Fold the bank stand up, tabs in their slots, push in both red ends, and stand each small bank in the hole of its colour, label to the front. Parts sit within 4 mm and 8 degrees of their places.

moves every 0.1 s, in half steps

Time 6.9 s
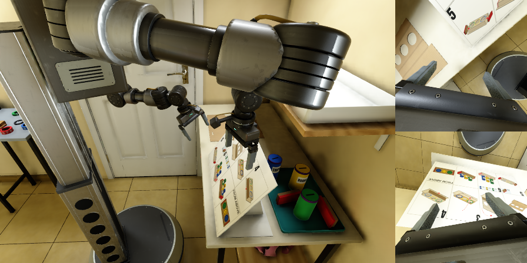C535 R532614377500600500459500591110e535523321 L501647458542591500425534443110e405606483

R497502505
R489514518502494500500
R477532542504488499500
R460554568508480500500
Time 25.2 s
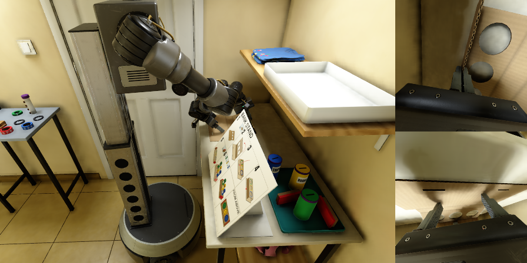C535 R531673508561573531455500589091e525591432 L578664513550587501413550498002e477616535

L484458502500500506500
L464424500500500510500
L452418500500500510500
L450432500500500508500
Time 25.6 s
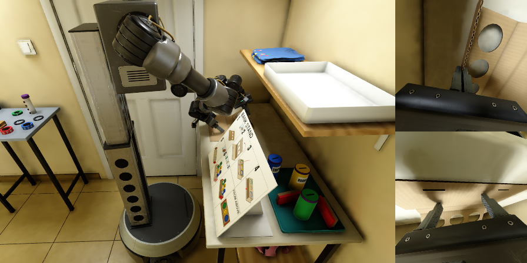C535 R531673508561573531455500589091e525591432 L574655513546589501411546498002e474617532

L458454500500500506524
L474478500
hold
L498500502
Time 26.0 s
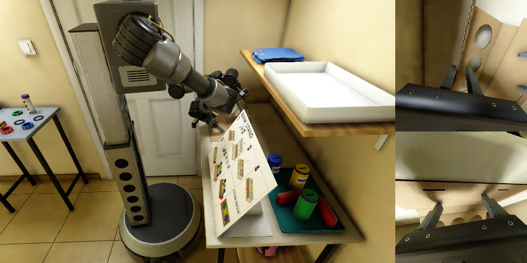C535 R531673508561573531455500589091e525591432 L566646512543590501410543498026e471619530

R500516498 L500496502
R500502498498500504500 L492472502
R496488496 L486448500500500496505
R482480482500506498500 L488442500
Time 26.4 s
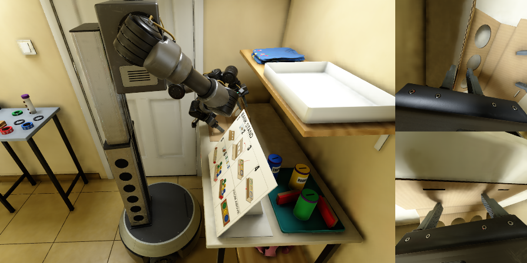C535 R530672507560574530455500589091e525592431 L565641513544590501410544498026e471619529

R466478466504512492500 L496452498500500496509
R460486450506520484500 L512468500500500496500
R464494440508526478500 L530480502500500496505
R468502438508528476500 L548492504500500496500
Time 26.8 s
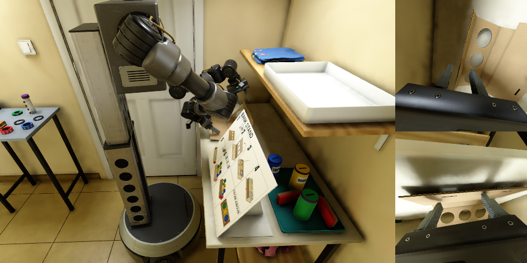C535 R525669500568569526464500593091e523594429 L566634512546589501411546498040e473618528

R472506440508528476500 L556498502
R480510454506522482500 L538500500
R486518470502516488500 L516500500
R496524484500508494500
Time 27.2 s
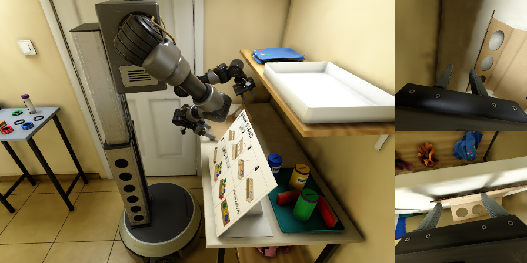C535 R520670490580558517480499598091e518598431 L574634513547588501412547498040e479616528

R498526494
R500516500
hold
hold
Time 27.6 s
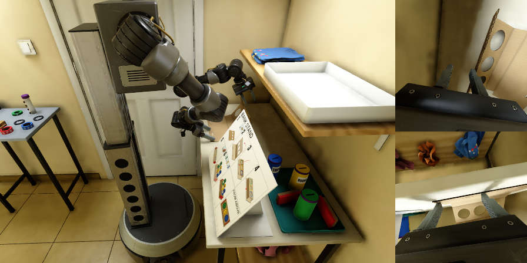C535 R519672489582555515482500598091e516598433 L574633513547588501412547498040e479615528

R500516498
hold
hold
L518522500500498500503
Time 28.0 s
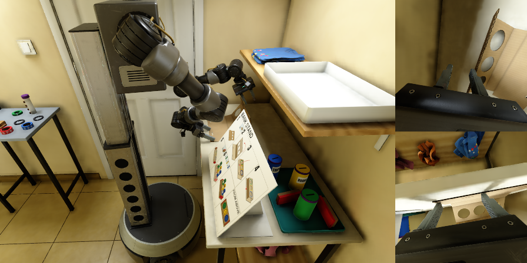C535 R519672489583554515482500598091e516598433 L574634513547588501412547498040e479616528

L530542498500498500505
L524550500500498502500
L502538500500500506503
L462516500500500510500
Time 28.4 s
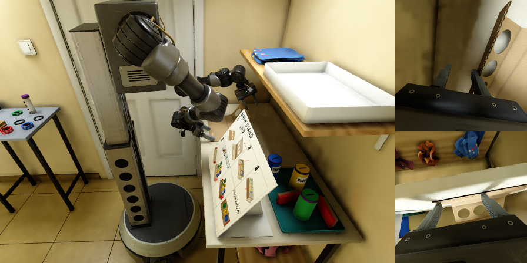C535 R519672489583554515482500598091e516599433 L577642513545589502411545497048e480615530

L428494499500500512505
L398486497500500514500e438528478
L386488497498500514505
L386504497498500516500
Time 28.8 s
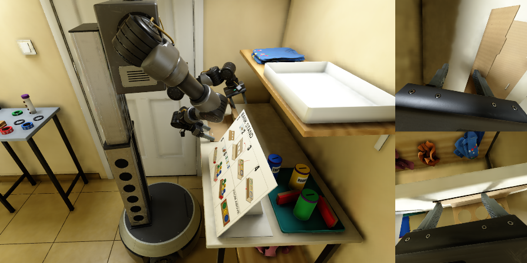C535 R519672489583554515482500598091e516599433 L557639512538593501408538497057e470619526

L392522497498500518504
L402548497500500524500
L412568497498498528500
L426590497498498534500
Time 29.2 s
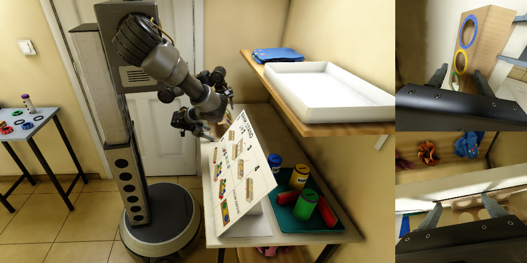C535 R519672489583554515482500598091e516599433 L538648511523597501403523496061e456623524

L440602496498500536500
L462598498498500538500
L480582498498500534500
L496548500498500520500
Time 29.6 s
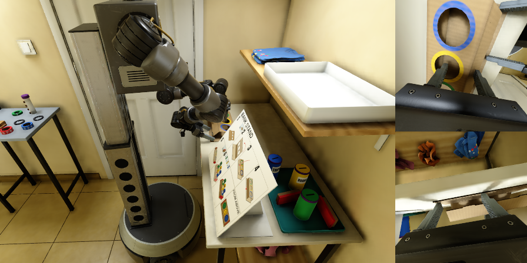C535 R519672489583554515482500598091e516599433 L531666511500600500400500496061e455623521

L500520500500500508500
hold
hold
hold
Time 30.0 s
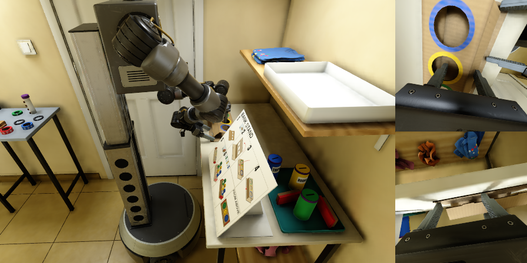C535 R519672489583554515482500598091e516599433 L531666511498600500400498496061e456623521

hold
L496498502500500498479
L490494502500500496460
L492494502500500496460
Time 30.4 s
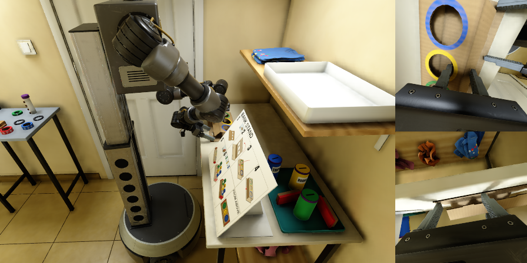C535 R519672489583554515482500598091e516599433 L530665511500600500400500496036e455623521

L498498502500502498460
L502502500500502500490
L498504500500500502490
L486502500500500504490
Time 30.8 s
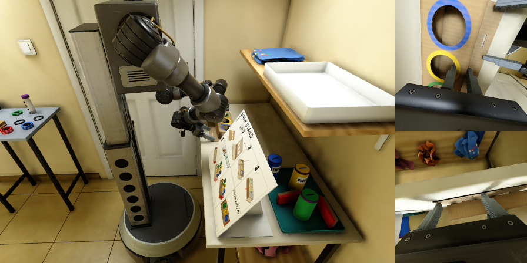C535 R519672489583554515482500598091e516599433 L529665511500600500400500496023e454623521

L474500500500500504490
L464502500500502506490
L462506500500502506490
L472514500500502506490
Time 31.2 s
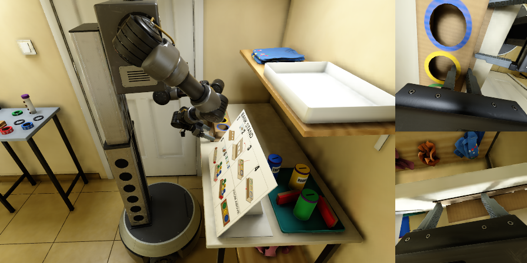C535 R519672489583554515482500598091e516599433 L524665511498600500400498496022e450624521

L484518500
hold
hold
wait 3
L494506500
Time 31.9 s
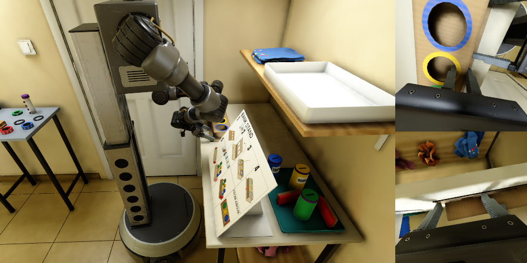C535 R519672489583554515482500598091e516599433 L523667511497600500400497496022e449624521

L490506500
L490508500
L494512500
L496514500
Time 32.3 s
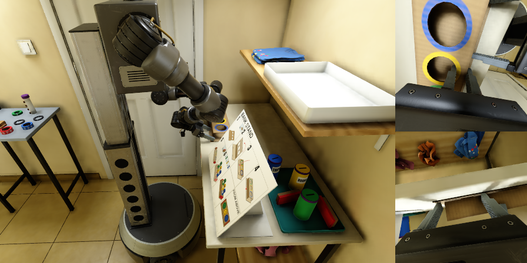C535 R519672489583554515482500598091e516599433 L522667511498600500400498496022e447624521

L496516500
hold
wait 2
R502508500 L496506500500500504518
R502502500 L496498500
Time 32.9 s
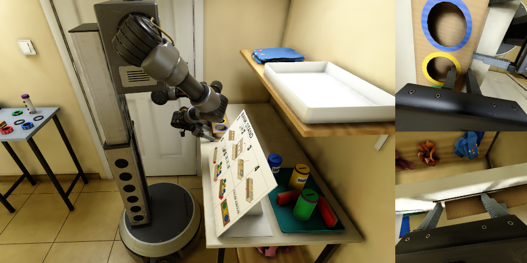C535 R519672489582555515482500598091e516599433 L522667511497600500400497496022e447624521

R500494498 L498494500
R496484498 L500486500
R490472496 L504466498e510496486
R486468490 L510448494500500496500
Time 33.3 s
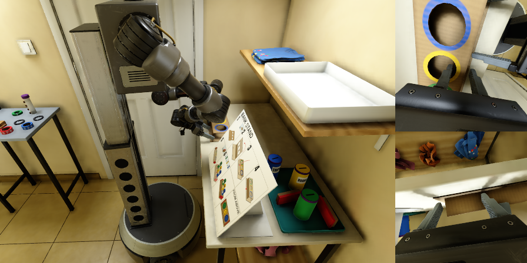C535 R518670489581556515482500598091e518599431 L521666511496600500400496496040e448624520

R476476472500498502500 L524452480500498486500
R468488452500496506500 L536470466500496474500
R455498432498494510500e510510454 L558490442500492458500
R449504420498494510500 L571500423500490450500
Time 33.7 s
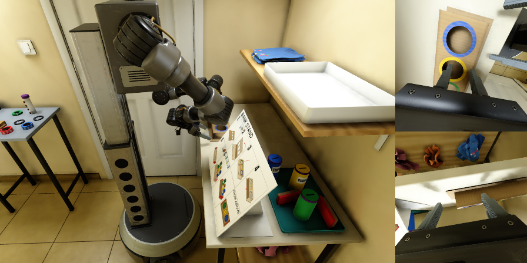C535 R512666481579559517479500598091e520599425 L528657504512599500401512494040e449624522

R449504424498496510500 L571502411504490464500
R460500438498496508500 L559496414508488486500
R478500462 L545488428510488514500
L530482440510490530500
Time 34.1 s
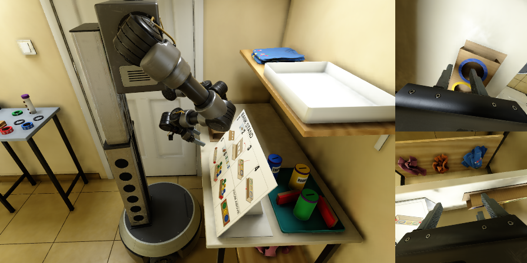C535 R504666468575564519476499597091e521600418 L540657489524597507404525487040e465621528

R498502496 L512484462506494526500
L502492484504498512500
hold
hold
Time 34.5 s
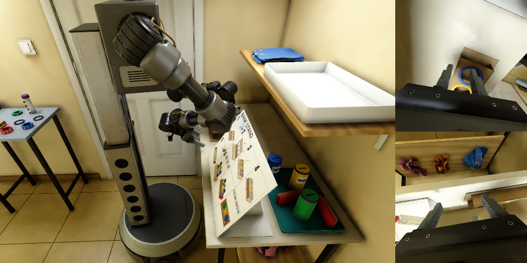C535 R504666468575564518476499597091e521600418 L542655484512599511402514485040e472618519

hold
hold
R500500498
hold
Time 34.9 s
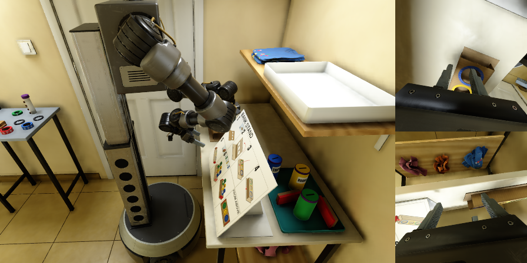C535 R504666468575564518477499597091e521600418 L542655484512599510402514485040e472618519

hold
R500494502
R500484500e500484500 Le496486500
R500474500e500472500 Le496474502
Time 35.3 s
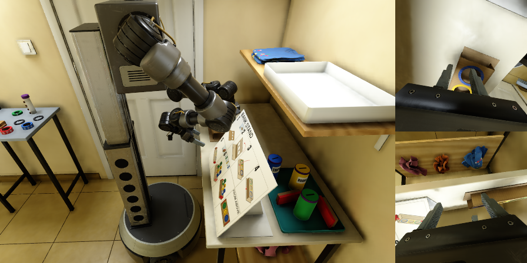C535 R504665468575564518477499597091e521599418 L542655484512599510402514485040e472618519

R500470500e498466502 Le496468506
R498476500e498474502 Le496474506
R500482500e500482500 L500500502
R500492500
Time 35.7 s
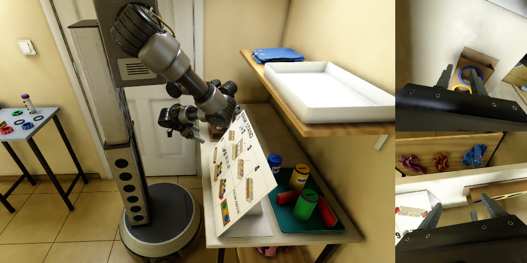C535 R504660468575564518477500597091e521594418 L542655484512599510402514485040e471612520

L500500500
hold
hold
hold
L500500502
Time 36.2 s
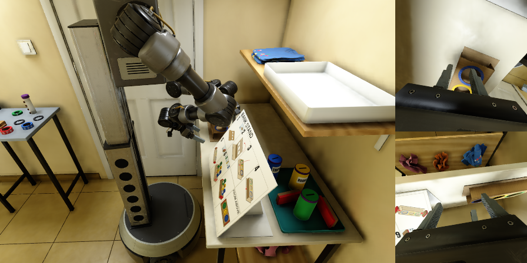C535 R504660468575564518477500597091e521594418 L542655484512599510402514485040e471612520

B500500499
R500500498 B499500498
L502500502 B499500497
R500500496500502500500 B499500496
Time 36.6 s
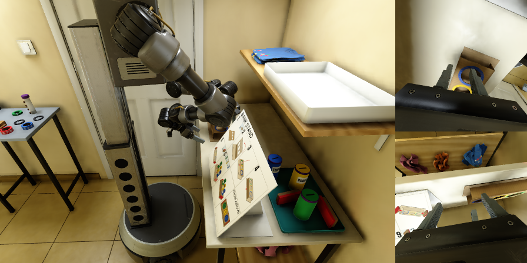C535 R504660468575564518477500597091e521594417 L542655484512599510402514486040e471612520

L502498504 B498500495
L502500506500498500500 B498500495
L502500508 B498500494
R500500498 L502500510500498500500 B498500494
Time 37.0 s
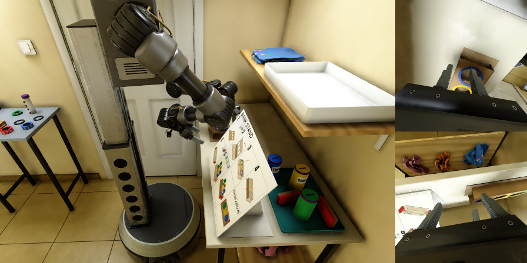C535 R503660466575564516479499598091e519594416 L542655483512599510402514486040e471612520

L504500510500498500500 B497500493
L504500510500496500500 B497500492
R500498498500502500500 L504500512 B497500491
L505498514500496500500 B497500491
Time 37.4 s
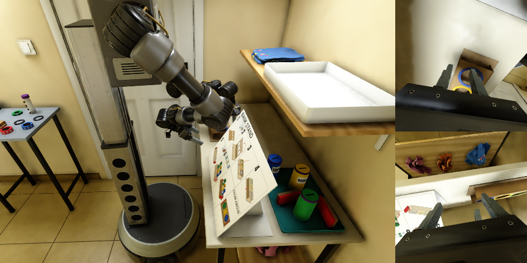C535 R502660464576564514482500598091e517594413 L542655483512599510402514487040e471612519

R500500498 L505498516500496500500 B497500491
L505500516500496500500 B496500490
R500500498 L503500518500496500500 B496500489
L503500518500496500500 B496500488
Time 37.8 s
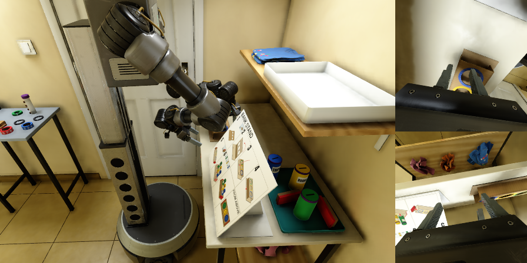C535 R501660462576564512485500599091e514594410 L542655482512599510402514487040e471613519

L506500520500496500500 B496500488
R500500498 L506500520500494500500 B495500487
R500500498500502500500 L506500522500494500500 B495500487
R500500498 L505500524500494500500 B495500486
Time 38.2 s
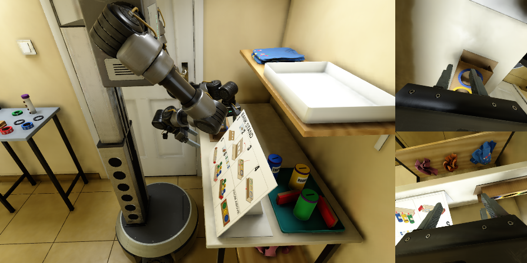C535 R499660458577564509489500599091e510594407 L542655482512599510402514487040e472613519

R500500498 L507500525500494500500 B495500485
L507500525500494500500 B495500484
R500500498 L508500525500494500500 B494500484
R500500498 L506500527500494500500 B494500484
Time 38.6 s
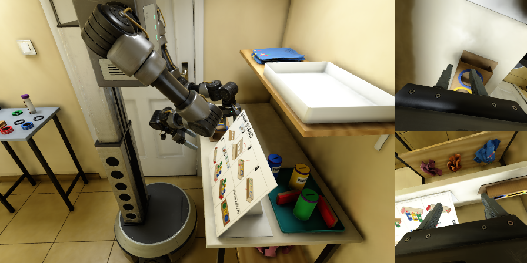C535 R497660455577564505494499600091e505594403 L542655481512599510402513488040e472613518

L507500529500494500500 B494500483
L507500529500492500500 B494500483
R500500498 L508500531502492500500 B493500482
R500500498500502500500 L508500531502492500500 B493500481
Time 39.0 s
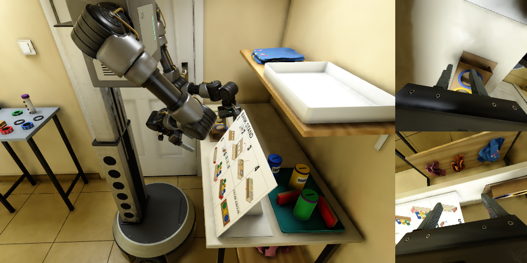C535 R493660451577564501499499600091e500594399 L542655481512599510402513488040e472613518

R500500498 L509498531500492500500 B493500481
R500500498 L509498531500492500500 B493500481
L509500535500492500500 B493500480
L509500535500492500500 B493500479
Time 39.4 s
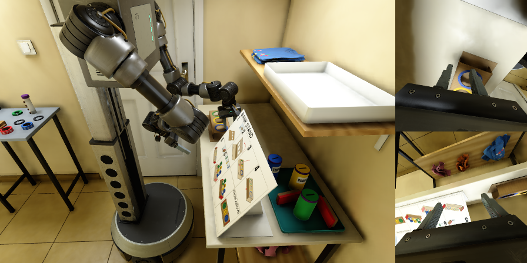C535 R490660447577564496505500600091e493594394 L542655480512599510402513488040e472613518

L510500537500492500500 B492500479
R499500498 L509500537500490500500 B492500479
L508500539500490500500 B492500478
L508500537500490500500 B492500478
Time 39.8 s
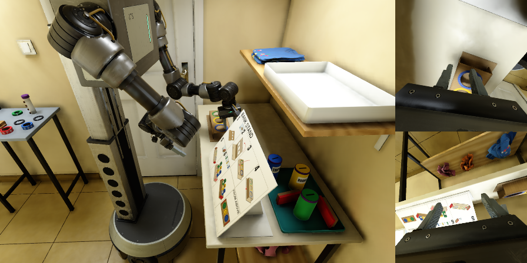C535 R485660442576564491513500599091e485594390 L542655480512599510402513488040e472614517

L511500537500492500500 B492500478
R499500498500502500500 L510500539500490500500 B492500477
L510500541502490499500 B492500477
L510500541502490499500 B492500476
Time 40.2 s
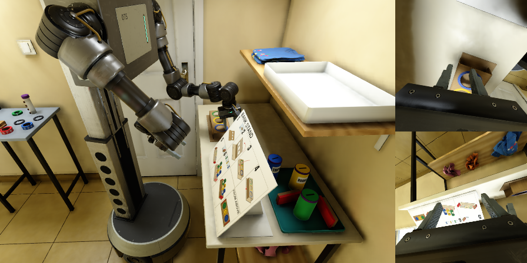C535 R480660438576564485520499598091e477595386 L542655479512599510402513489040e472614517

L509500542500490500500 B491500476
L510500542500490500500 B491500475
L509500542500490500500 B491500476
L512498543500490500500 B491500475
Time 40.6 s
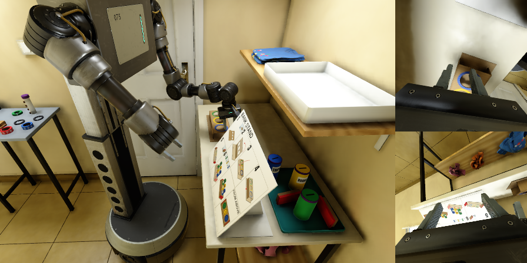C535 R475660434574564479527500596091e468595382 L542655479512599510401513489040e472614516

L512500545500488500500 B491500476
R499500498 L511500546500488500500 B491500474
L509500545502490499500 B491500475
L509500543502490499500 B491500474
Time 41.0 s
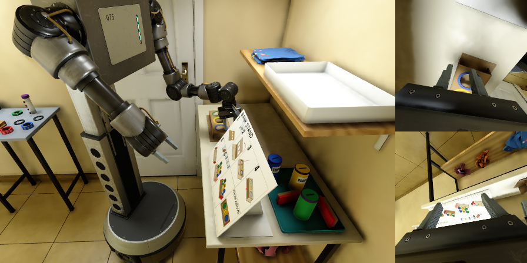C535 R470660430573564475533500594091e458595379 L542655479512599509401513489040e472614516

L511500545500488500500 B491500474
L512500545500488500500 B491500474
L512500547500488500500 B490500474
L511500548500488500500 B490500474
